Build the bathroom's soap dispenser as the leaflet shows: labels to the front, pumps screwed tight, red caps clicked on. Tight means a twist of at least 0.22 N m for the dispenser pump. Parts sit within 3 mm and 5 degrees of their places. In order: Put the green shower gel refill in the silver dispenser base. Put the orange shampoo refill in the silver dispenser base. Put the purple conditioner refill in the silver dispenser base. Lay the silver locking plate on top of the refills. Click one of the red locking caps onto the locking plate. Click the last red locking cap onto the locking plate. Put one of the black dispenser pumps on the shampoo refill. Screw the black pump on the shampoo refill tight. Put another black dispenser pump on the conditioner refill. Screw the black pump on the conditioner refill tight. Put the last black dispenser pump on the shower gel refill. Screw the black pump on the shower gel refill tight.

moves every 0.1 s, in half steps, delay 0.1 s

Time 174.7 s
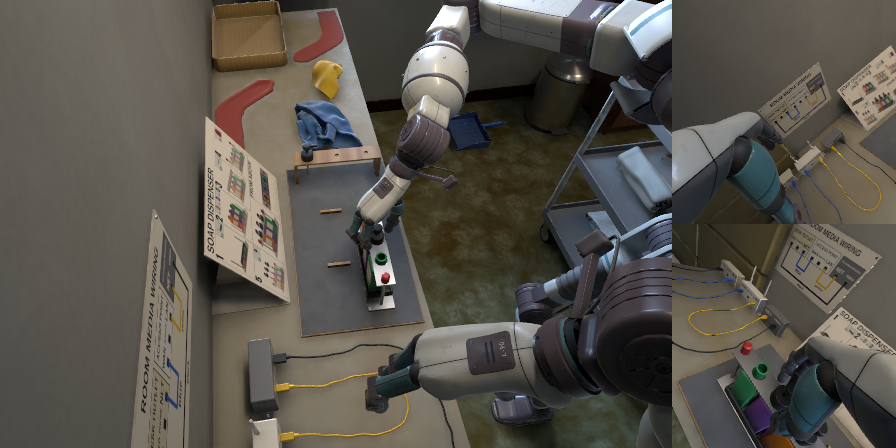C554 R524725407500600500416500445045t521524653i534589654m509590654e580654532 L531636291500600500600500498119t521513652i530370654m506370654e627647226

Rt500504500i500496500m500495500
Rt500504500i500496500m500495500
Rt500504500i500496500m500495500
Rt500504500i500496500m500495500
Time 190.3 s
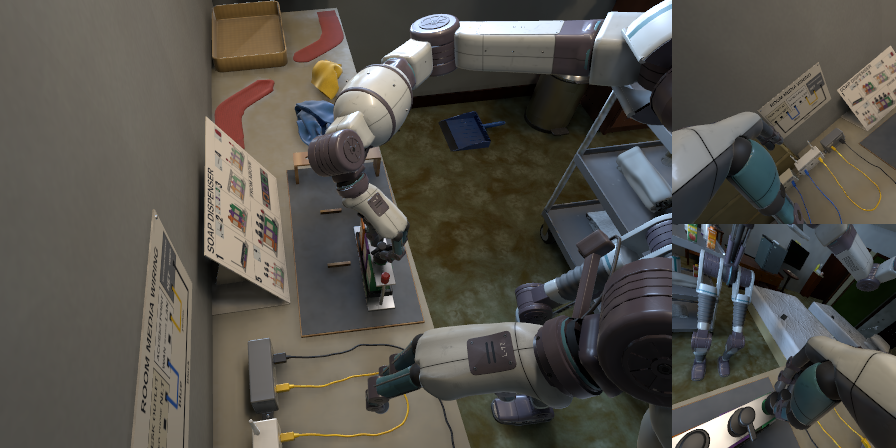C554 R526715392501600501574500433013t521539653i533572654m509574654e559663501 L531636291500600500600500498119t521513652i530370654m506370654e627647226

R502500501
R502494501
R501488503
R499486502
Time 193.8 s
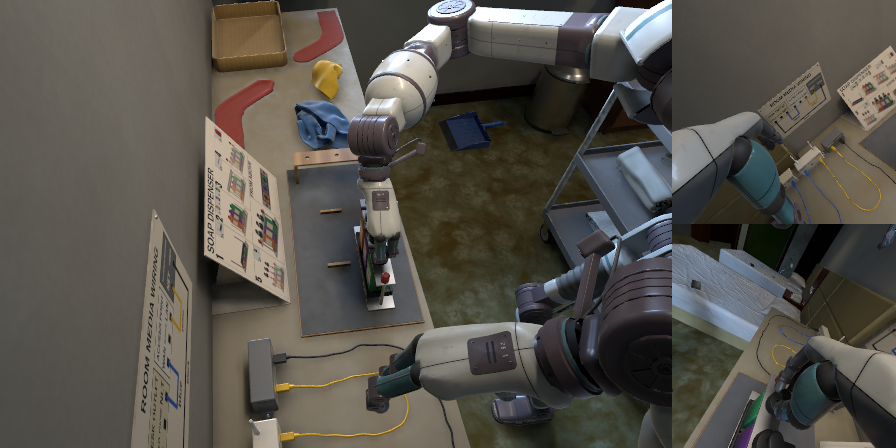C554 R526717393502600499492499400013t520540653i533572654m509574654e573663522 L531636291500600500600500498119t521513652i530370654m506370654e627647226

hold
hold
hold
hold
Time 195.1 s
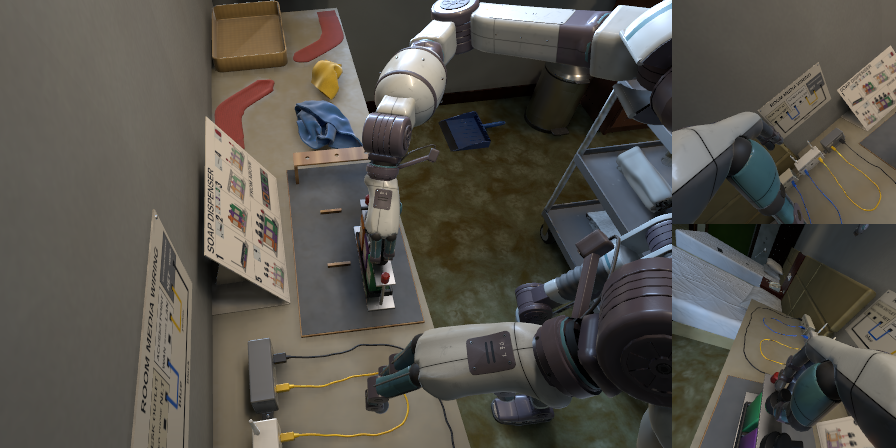C554 R526717393501600498482498402021t520536653i533576655m509579655e574662523 L531636291500600500600500498119t521513652i530370654m506370654e627647226

Ri500503500
R503498499t501499500i501504500m500502500
R506498496504500502500
R512498492t501498500i500503500m500503500
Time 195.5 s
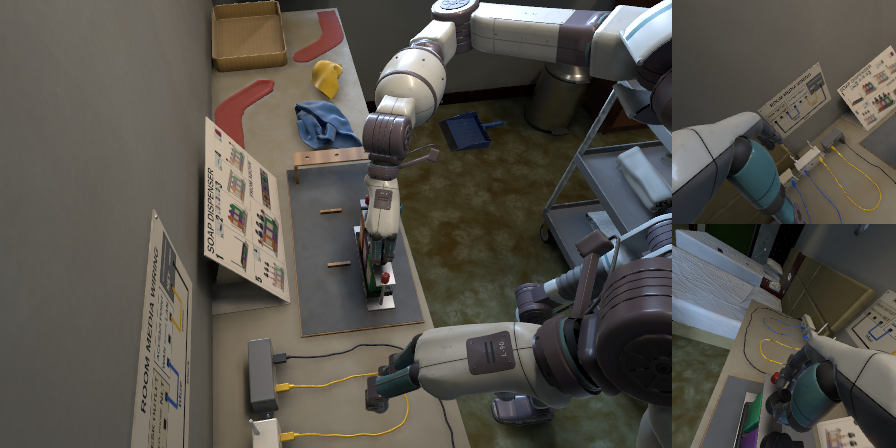C554 R526717393501600498482498402024t520535653i534580655m509580655e574662523 L531636291500600500600500498119t521513652i530370654m506370654e627647226

R521500487t501497500i500504500m500504500
R525500478i500502500m500502500
R524500464t500495500i500505500m500504500
R516500452t500498500i500502500m500502500
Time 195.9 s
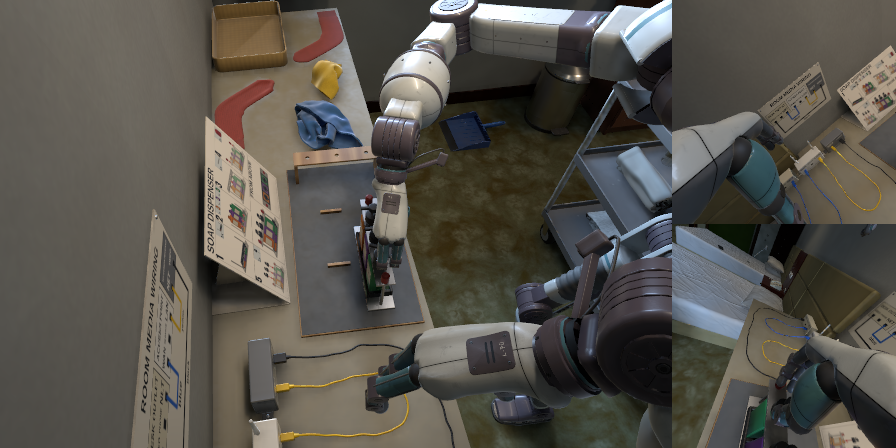C554 R531717388500600500482500402032t521532653i534584655m509584655e572662521 L531636291500600500600500498119t521513652i530370654m506370654e627647226

R503502447502500501500t500495500i500505500m500505500
R485500448502502501500t500499500i500501500m500502500
R467500455500506500500t500495500i500504500m500504500e470500459
R454498470498510499500t500498500i500501500m500501500e477496468
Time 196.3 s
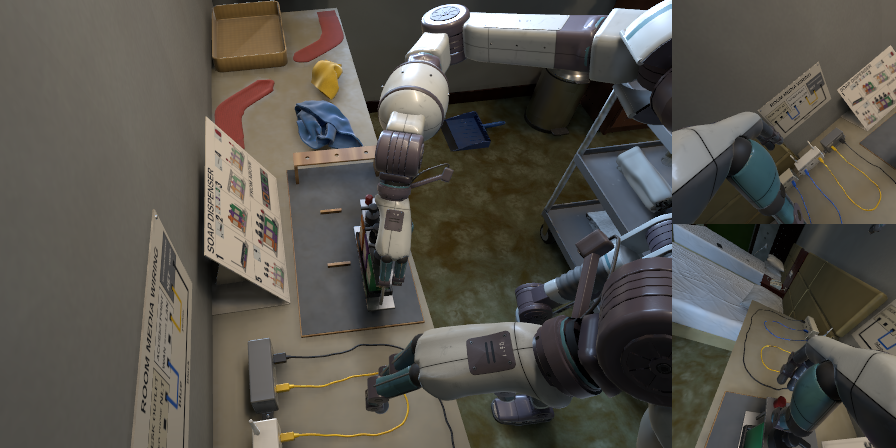C554 R529717378500600500480501402039t521528653i534588655m509588655e566664512 L531636290500600500600500498119t521513652i530370654m506370654e627647226

R447498486499510502500t500495500i500505500m500504500
R448500504499510502500t500494500i500506500m500506500
R454500522499510502500
R465500537500510500500
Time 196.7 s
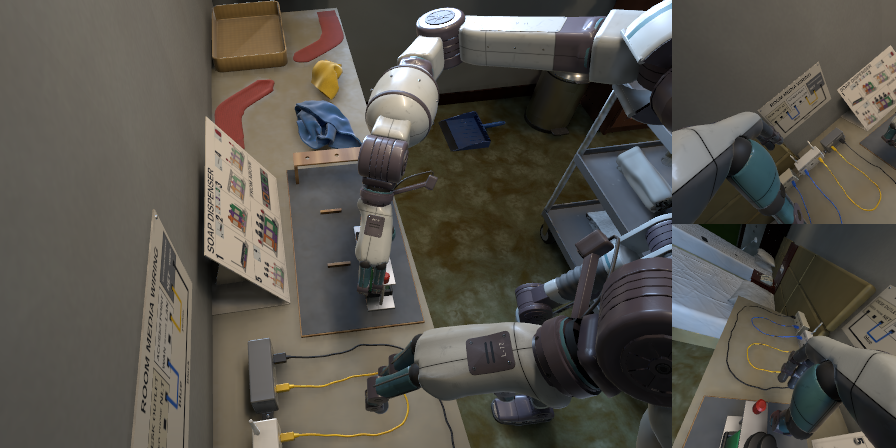C554 R518717378500600500473500404051t521522653i534594655m509594655e564663509 L531636290500600500600500498119t521513652i530370654m506370654e627647226

R476500546500510500500
R494502550500510500500
R509502551499510502500
R525502543499510502500
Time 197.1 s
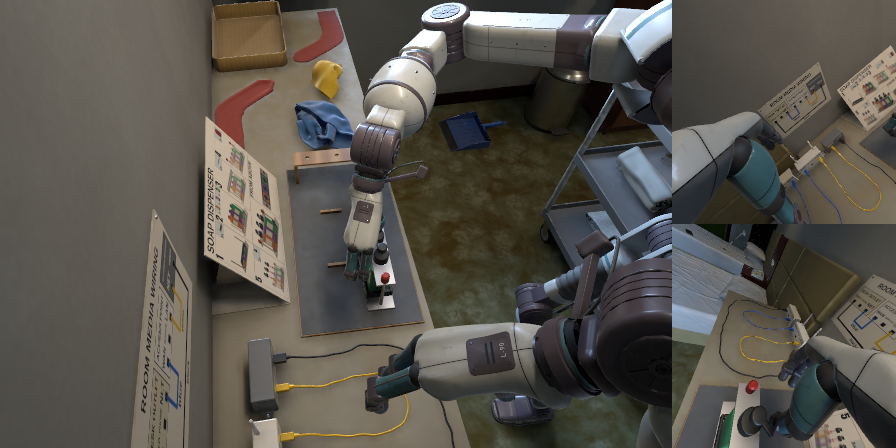C554 R516717386500600500467500406052t521522653i534595655m509595655e567663514 L531636290500600500600500498119t521513652i530370654m506370654e627647226

R537500531500510500500e527492538
R543500516500510500500t501498500
R546500500500510500500
R545502482501510498500
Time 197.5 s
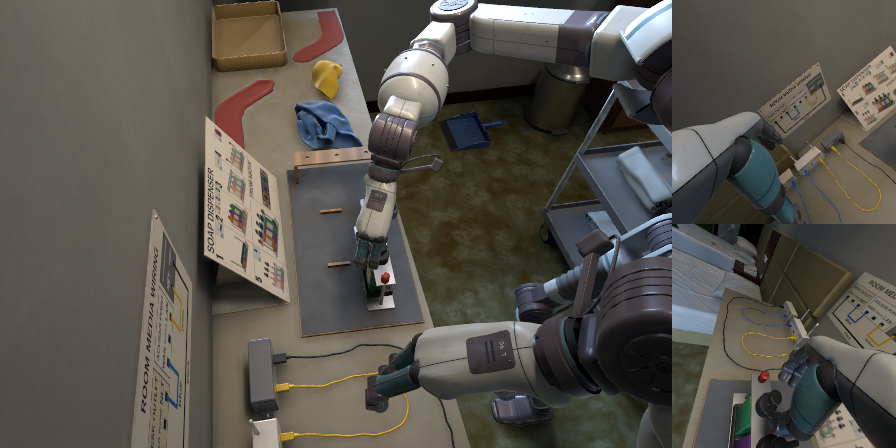C554 R524717392500600499460499408053t520522653i534595655m509595655e574663523 L531636291500600500600500498119t521513652i530370654m506370654e627647226

R537500468501510498500
R522500459500510500500
R510502452500510500500t502500501
R492502453500510500500
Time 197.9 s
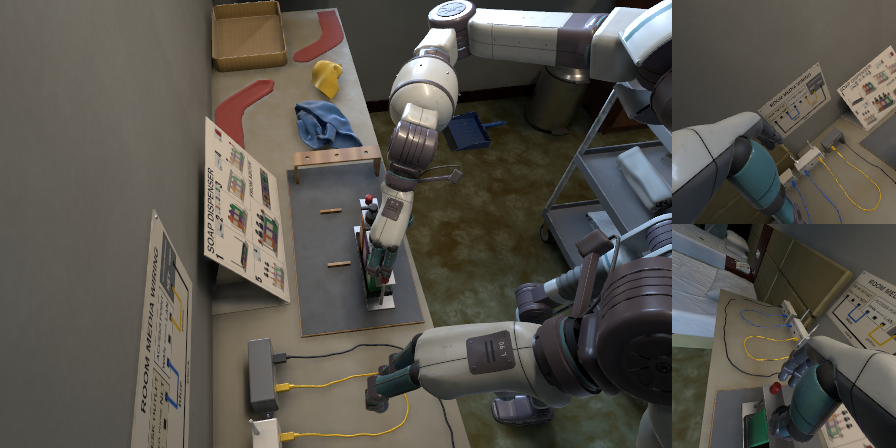C554 R529717384500600500453500412055t520519653i534595655m509595655e571665518 L531636291500600500600500498119t521513652i530370654m506370654e627647226

R476502455500510500500t503501501
R459500468500510500500t502503500e473500462
R452500480500510500500e478496471
R447498497500510500500t500504499e487494484
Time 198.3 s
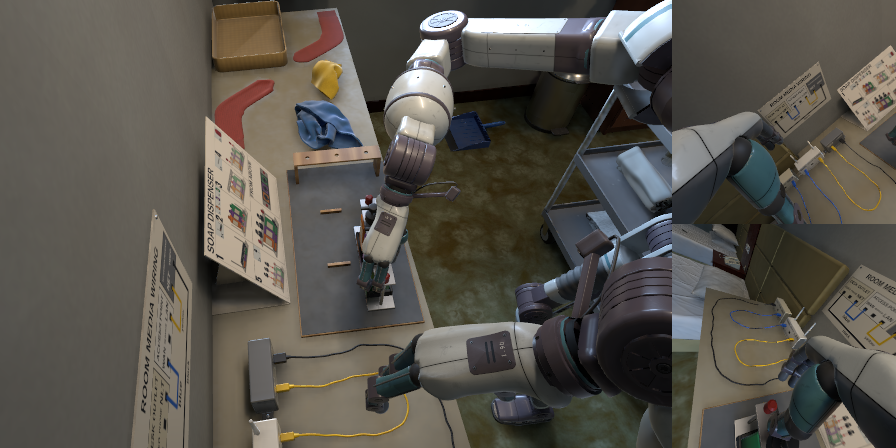C554 R522717377501600500447500415056t523519654i534595655m509595655e566666511 L531636291500600500600500498119t521513652i530370654m506370654e627647226

R448500515499510502500t499504499e497498497
R454500531501510503500t499504499e506494511
R467502542499510502500t498503499e514496523
R482500549500510500500t497501500
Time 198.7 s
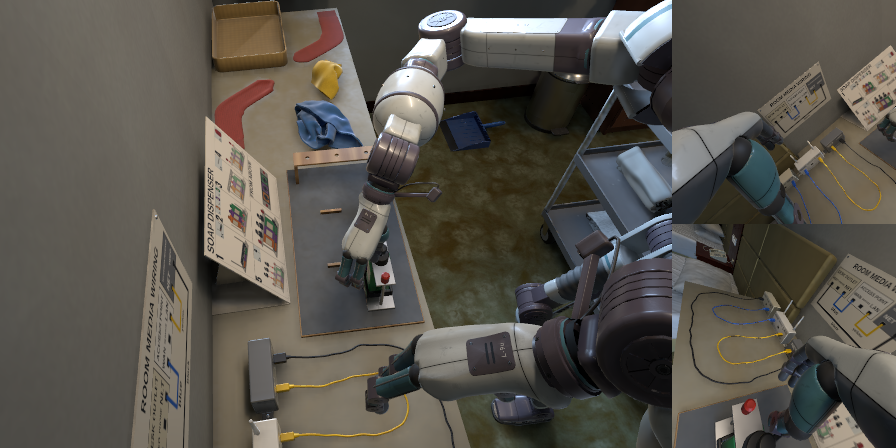C554 R513717382500600500441500419051t524524653i534595655m509595655e567665512 L531636290500600500600500498119t521513652i530370654m506370654e627647226

R499502554500510500500
R514500549500510500500t497498500
R530502543500510500500t497497500
R540502528500510500500t498496500
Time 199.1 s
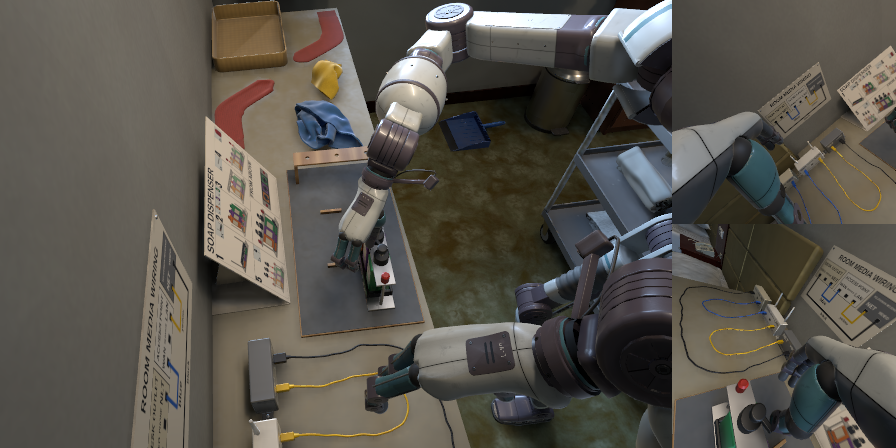C554 R514717391500600500436500423049t521525653i534595655m509595655e571665518 L531636291500600500600500498119t521513652i530370654m506370654e627647226

R547502511500510500500t499495501
R548502494500510500500
R544502478500510500500
R532502466502510501500t502498500e484510476
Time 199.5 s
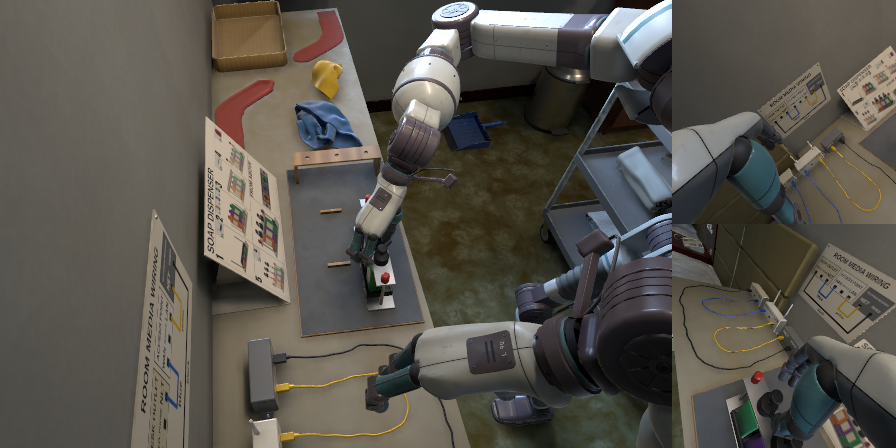C554 R523718393500600499431500428054t519521653i534595655m509595655e576667523 L531636291500600500600500498119t521513652i530370654m506370654e627647226

R519500456503510499500e474510465
R503500451501510498500t503499500e469510456
R487502453500510500500t503500500
R471500461500510500500t503501500
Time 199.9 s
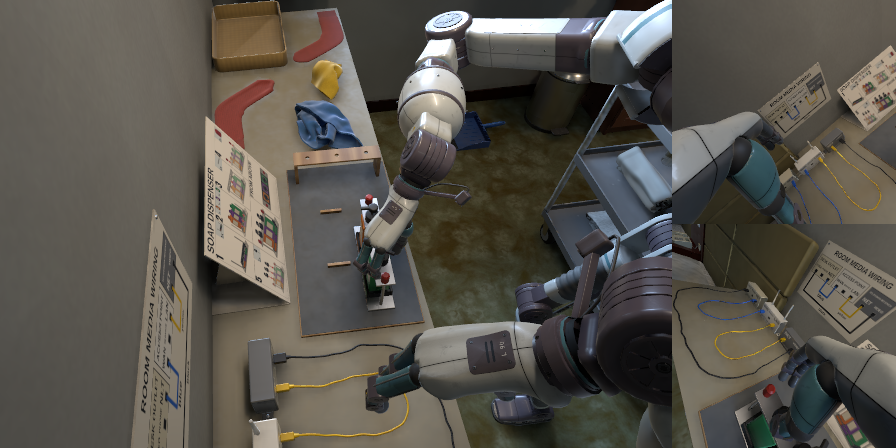C554 R526718383500600500425500434056t520518653i534595655m509595655e570670514 L531636291500600500600500498119t521513652i530370654m506370654e627647226

R458500471500510500500t503502500
R452500484500510500500t502503500
R452500499499510502500t501504500
R461500510499510502500t500505500
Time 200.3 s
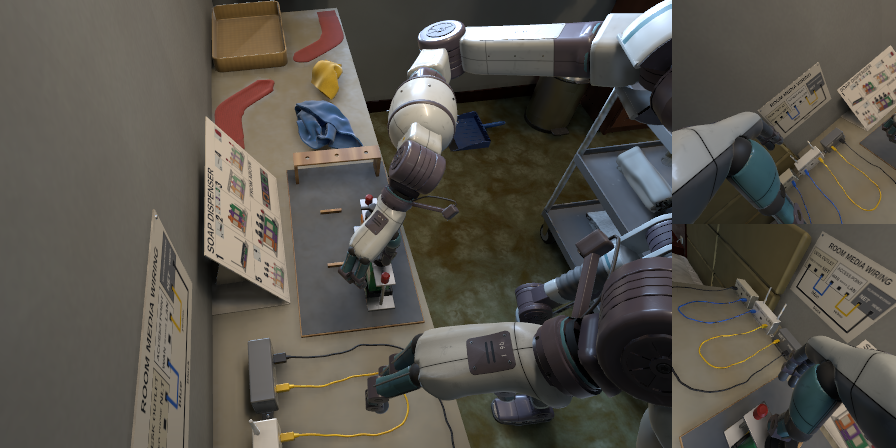C554 R517718379501600500421500439056t523518654i534595655m509595655e566671508 L531636290500600500600500498119t521513652i530370654m506370654e627647226

R471500516499510502500t500505499
R482492512502508501500t499500499i500504500m500504500
R494480504t498495499i500506500m500506499e494484499
R509472504t497493500e497480507
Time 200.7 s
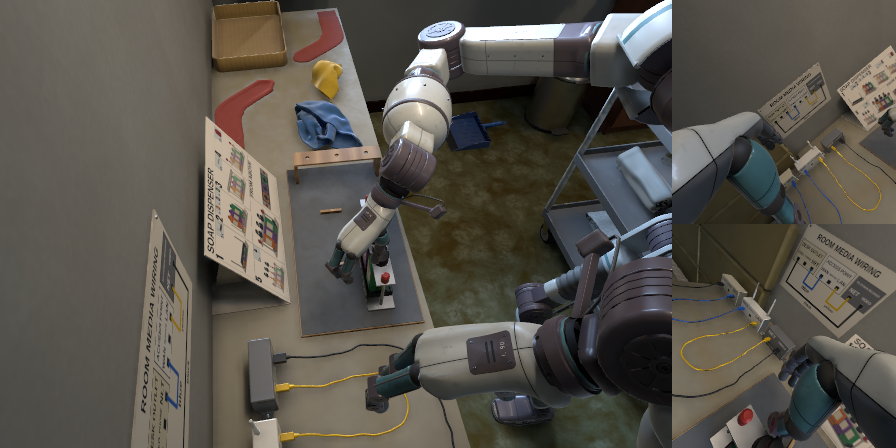C554 R513717381500600500417500444055t524521653i534597655m509597655e566671508 L531636291500600500600500498119t521513652i530370654m506370654e627647226

R527476518500500500500t497493500m500503500e510484524
R540486534500502500500t498497500
R547492544t498498500
R548500546500502500500t499499500
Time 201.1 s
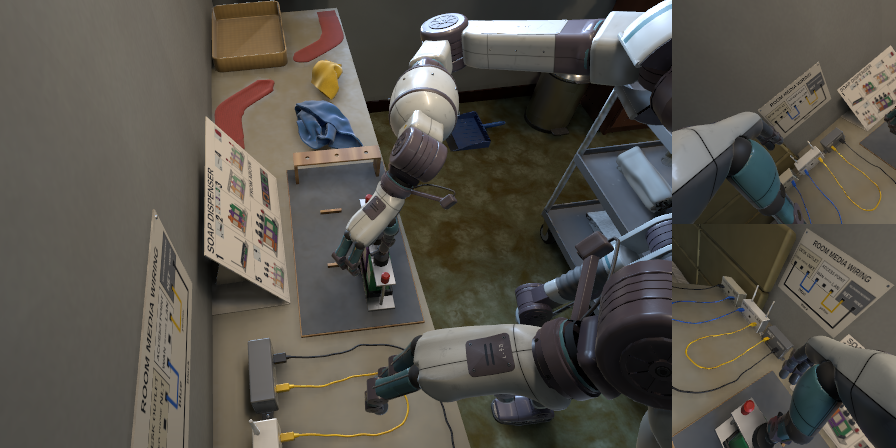C554 R519713386500600500417500444066t521515653i534601655m509601655e568668512 L531637290500600500600500498119t521513652i530370654m506370654e627647226

R542502540500502500500
R528502525501502498500
R513502510501502498500
hold
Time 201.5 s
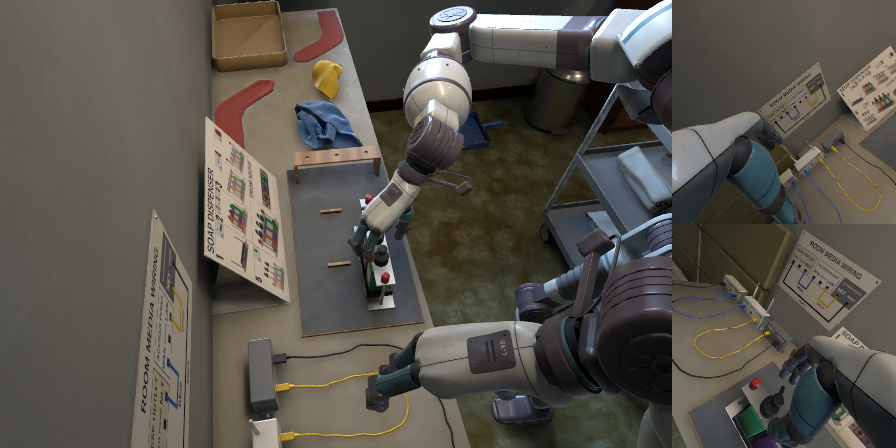C554 R526713393500600500416500446066t521514653i534601655m509601655e574668520 L531636291500600500600500498119t521513652i530370654m506370654e627647226

hold
hold
R499508502
R499520502
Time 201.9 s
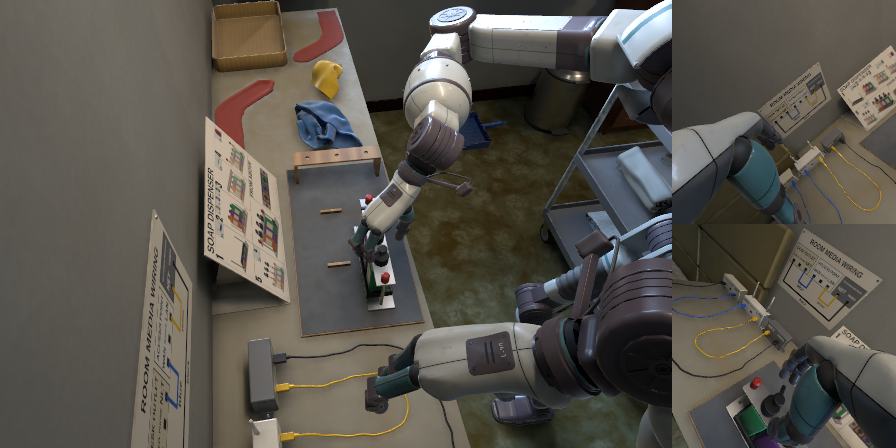C554 R526714393500600500416500446066t521514653i534601655m509601655e574669520 L531636291500600500600500498119t521513652i530370654m506370654e627647226

R498540499
R498554499e509520499
R500550500
R500534500t501503501i500498500m500498500
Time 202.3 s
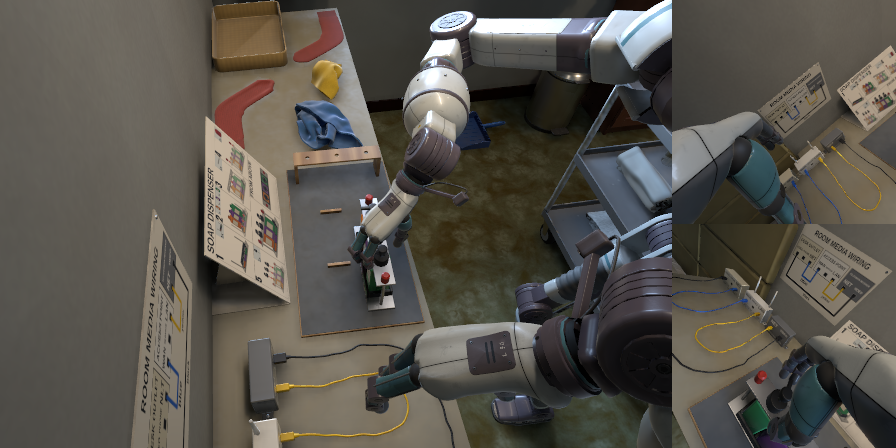C554 R526723393500600500416500446066t521514653i534601655m509601655e576672520 L531636291500600500600500498119t521513652i530370654m506370654e627647226

R502520501t501506501i500495500m500495500
R500508500t500505500m500495500
Rt500504500i500495500m500495500
Rt500504500i500495500m500494500
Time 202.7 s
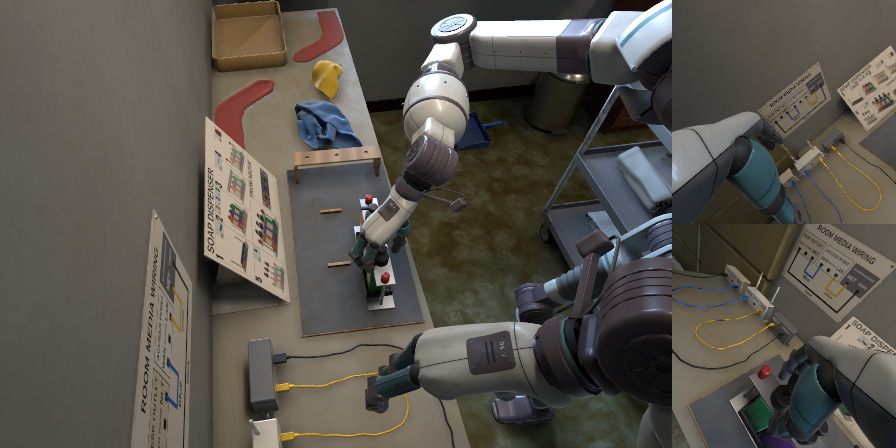C554 R526725393500600500416500446056t521520653i534596655m509596655e577674520 L531636291500600500600500498119t521513652i530370654m506370654e627647226

Rt500504500i500495500m500494500
Rt500504500i500495500m500494500
Rt500504500i500495500m500494500
Rt500504500i500495500m500494500
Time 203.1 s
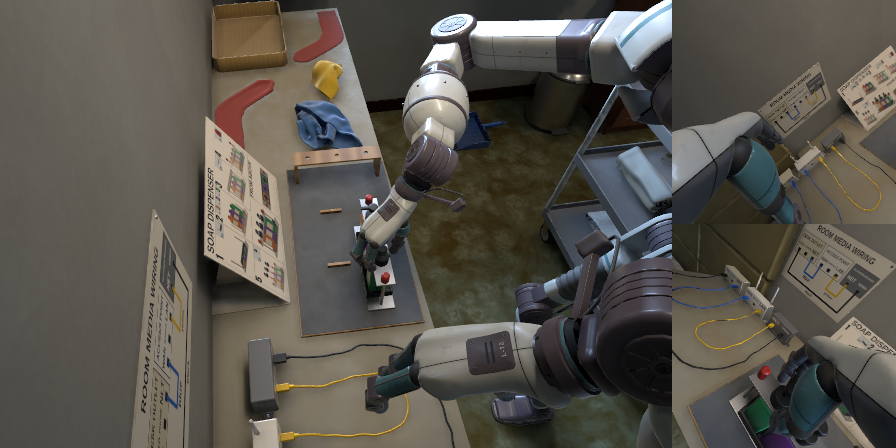C554 R526725393500600500416500446046t522523653i534590655m509590655e577674520 L531636291500600500600500498119t521513652i530370654m506370654e627647226

Rt500504500i500494500m500494500
Rt500505500i500494500m500494500
Rt500505500i500494500m500494500
Rt500505500i500494500m500494500
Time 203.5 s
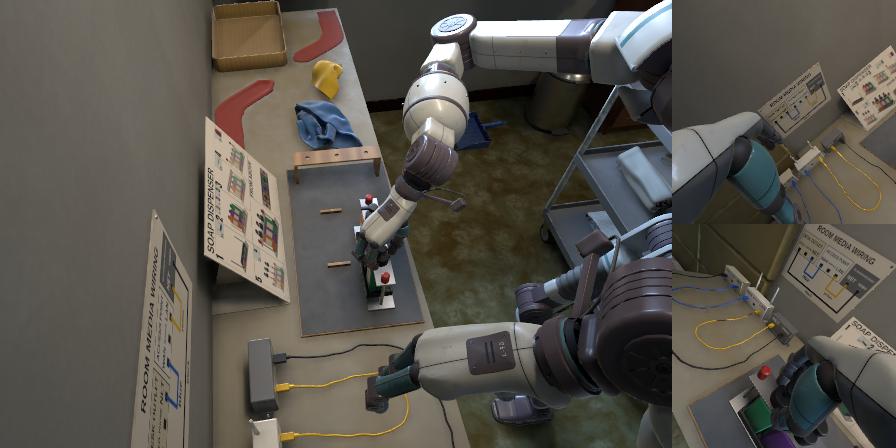C554 R526725393500600500416500446032t522529654i534583655m509582655e577674520 L531636291500600500600500498119t521513652i530370654m506370654e627647226

Rt500505500i500494500m500499500
Rt500501499i500498499m500498499
Rt500512497i499494498m499494497
Rt502523493i498489496m499488495
Rt503531490i498485495m499485493
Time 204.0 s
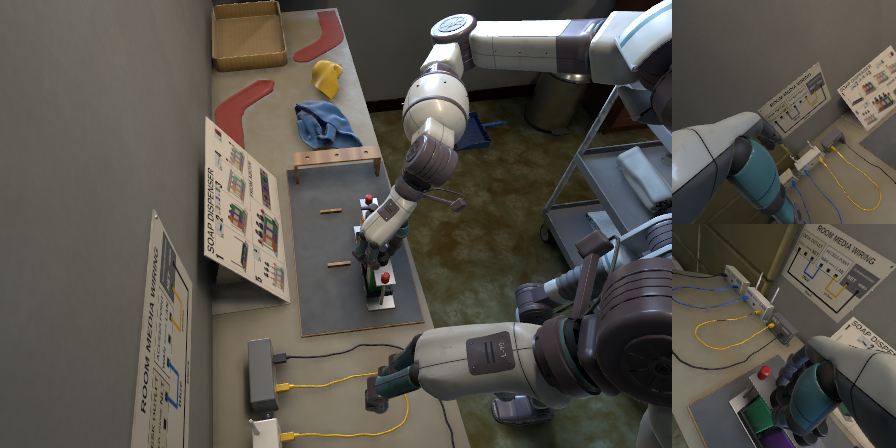C554 R526725393500600500416500446028t521532653i534580655m509580654e576674520 L531636291500600500600500498119t521513652i530370654m506370654e627647226

R500498500500502500500m499485494
R500498500500516500500t503529491i498485495
R500498500500534500500
R500498500500552500500
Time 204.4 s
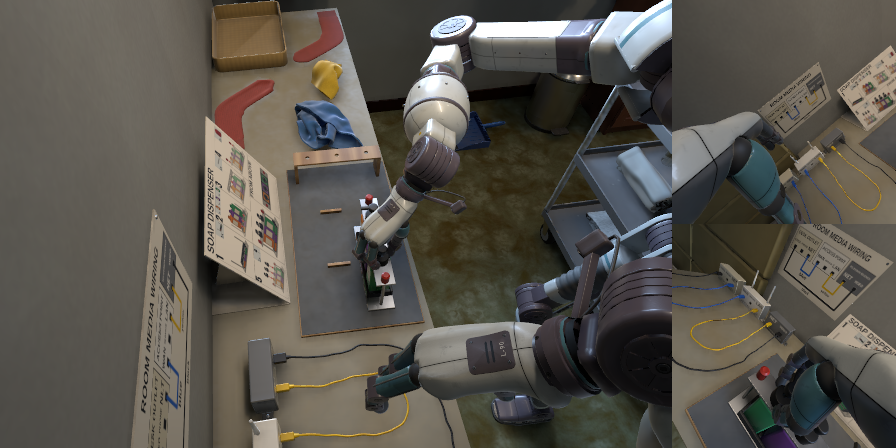C554 R526725393500600500410500455025t521533653i535579654m509579654e576676518 L531636291500600500600500498119t521513652i530370654m506370654e627647226

R500498500500562500500e477532451
R500498500502568501500
R500498500503570499500
R500498500503562499500t508529491e475530435
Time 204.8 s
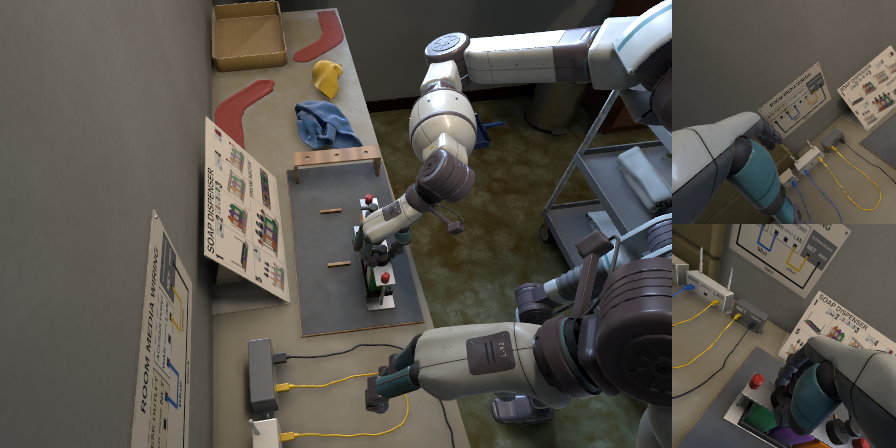C554 R526725392500600499400500492025t517534652i535579654m509579654e573681511 L531636291500600500600500498119t521513652i530370654m506370654e627647226

R500498500504548502500
R499496502504528502500t513529491m499484494
hold
hold
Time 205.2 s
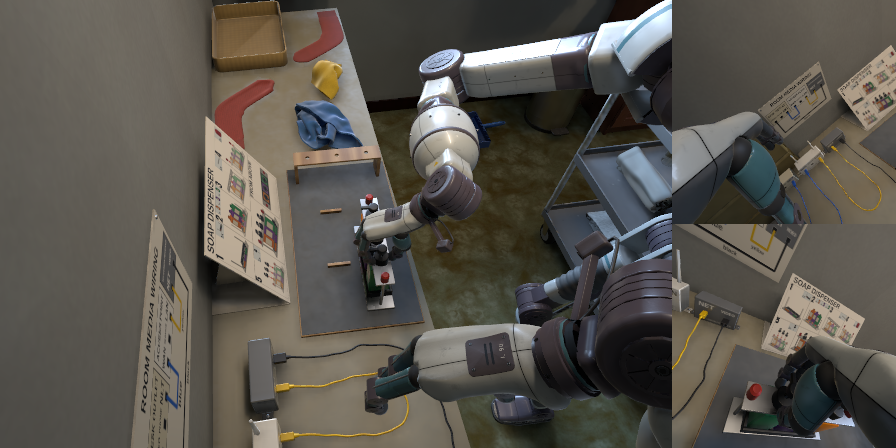C554 R526725392500600500402500520024t514534652i535577654m509580655e570686501 L531637290500600500600500498119t521513652i530370654m506370654e627647226

R501496503500490500500t516529491i496488496
R501498503500478500500
R501498503498476499500
R501498503498480499500t511523494i498490497m500488495
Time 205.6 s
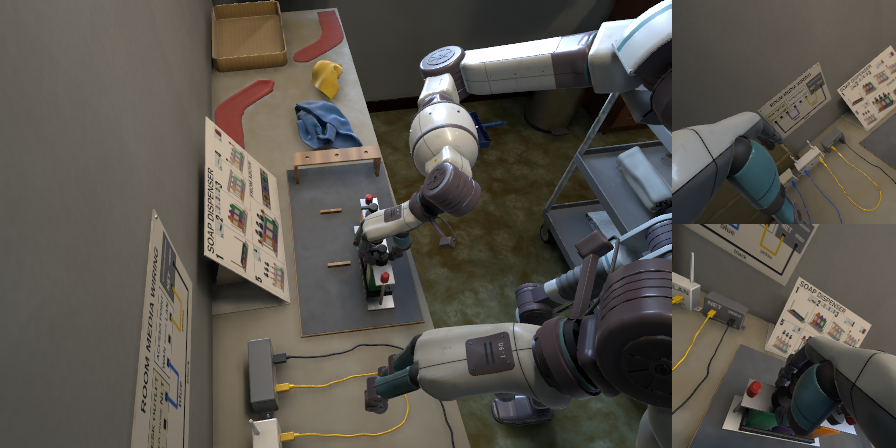C554 R526725392500600501400500508025t518533653i534578654m508579654e571685504 L531636291500600500600500498119t521513652i530370654m506370654e627647226

R501498503498488499500t502508499i499496499m500496499
Rt497500500i500499500m500501500
Ri500499499
Rt498500499i500500499m500501499
Rt499500499i500500499m500501499
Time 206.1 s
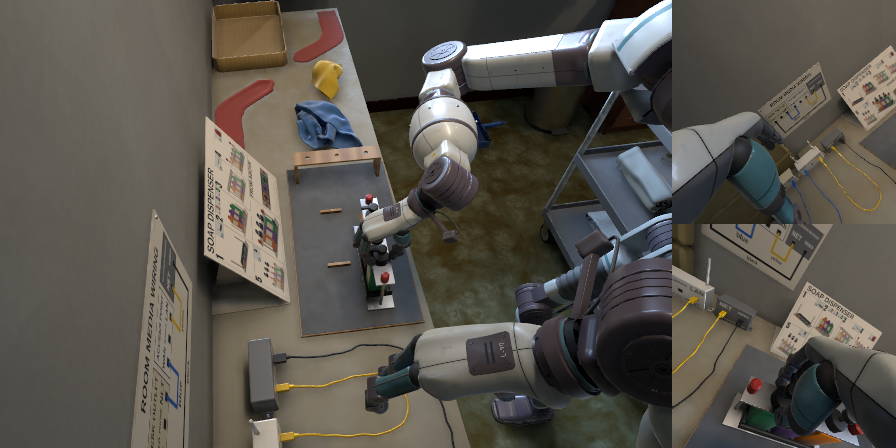C554 R526725393500600500400500502028t516531653i535580654m508581655e572684506 L531636290500600500600500498119t521513652i530370654m506370654e627647226

Rt499498499i500502500m500503500
Rt501494500i499507500m500509500
Rt504492500i499512500m500511500
Rt505490501i499514501m501512500
Rt504490501i499512501m501510500
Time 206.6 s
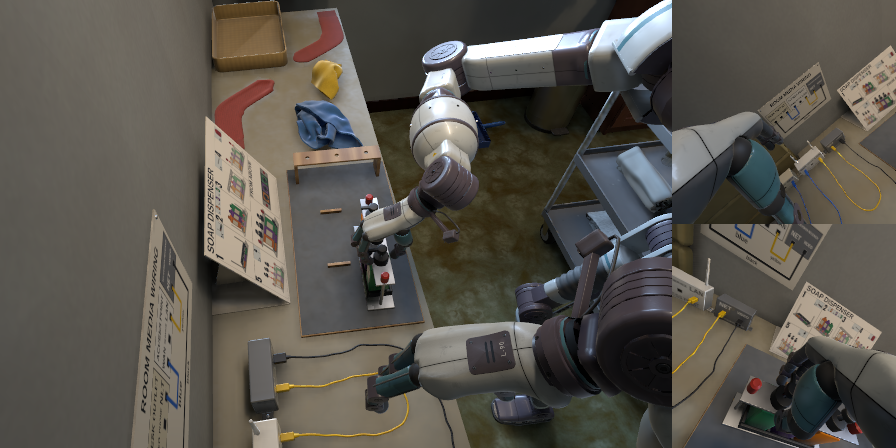C554 R526725393500600500400500502041t517526652i534586654m508589654e572684506 L531636291500600500600500498119t521513652i530370654m506370654e627647226

Rt502491500i500510500m500509500
Rt501494500i500506500m500506500
hold
hold
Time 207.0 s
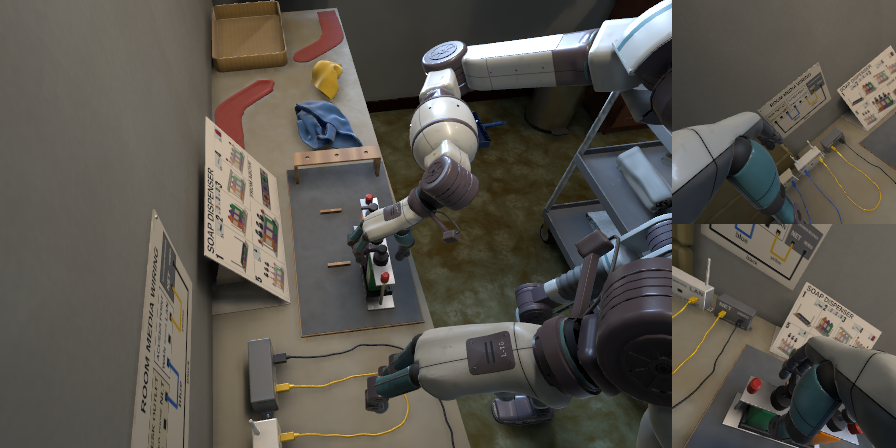C554 R526725393500600500400500502066t521515653i534601655m509601654e572684506 L531636291500600500600500498119t521513652i530370654m506370654e627647226

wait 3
R500486500500498500500
R497470503500494500500e493478510
R488448517500478500500e499454534
R477432534500460500500t500504500i500498500m500498500e512436564
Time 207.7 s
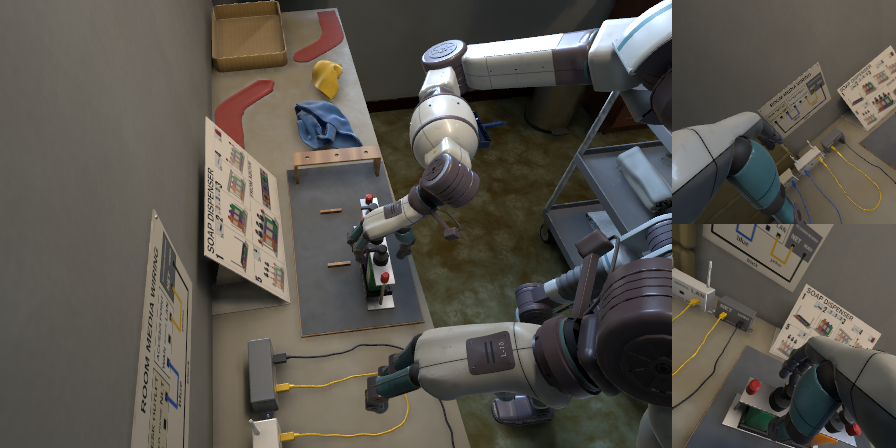C554 R525721393500600500400500499066t521514653i534601655m509601654e571680509 L531636291500600500600500498119t521513652i530370654m506370654e627647226

R465422552500438500500t500507500i500495500m500495500e533420592
R457420566498420499500e548412603
R454424572498416499500t500505500i500495500m500495500e553416596
R456432568496420498500t500501500i500499500m500499500e544424575
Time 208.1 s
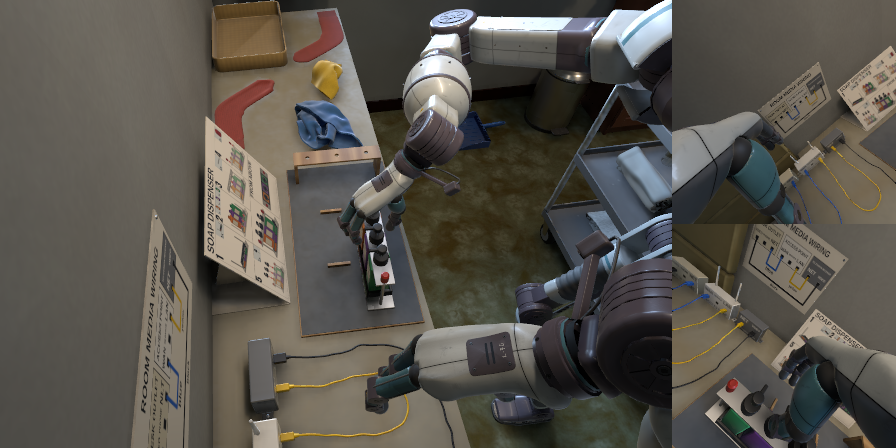C554 R518706404500600502411501455056t521520653i534597655m509597654e578663527 L531636291500600500600500498119t521513652i530370654m506370654e627647226

R457434560496426498500t501510499i499494499m500495499e531426555
R458438558496430498500t500501500i500498500m500498500e518440534
R460444553496436498500t500505500i500496500m500497500e509462519
R470458539496450498500t500497501i500501501m500500501
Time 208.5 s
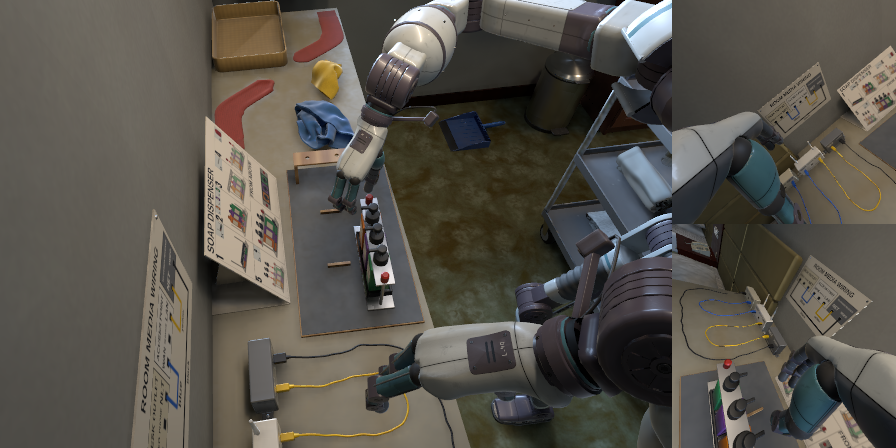C554 R511695414500600501440501420046t522526653i533593654m509593654e582653534 L531636291500600500600500498119t521513652i530370654m506370654e627647226

R480472526498468499500
R492488514498484499500t500497500i500501500m500501500
hold
R500500500
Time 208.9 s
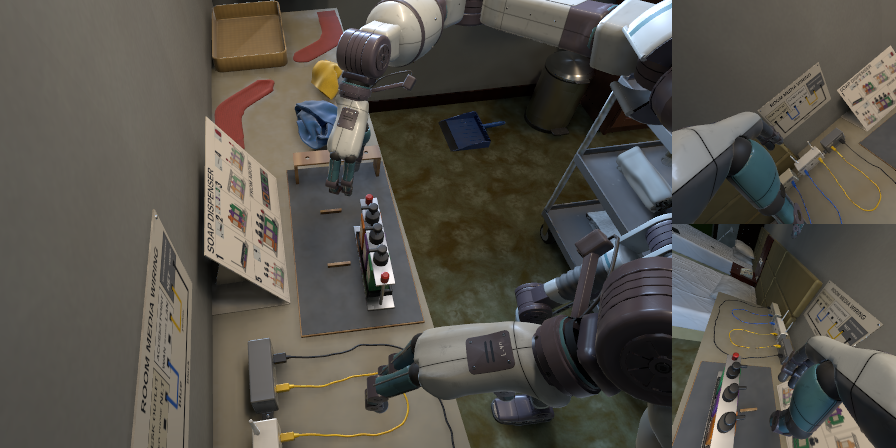C554 R507689420500600499463499407049t521523653i533593655m509593655e582651534 L531636291500600500600500498119t521513652i530370654m506370654e627647226

hold
hold
hold
hold
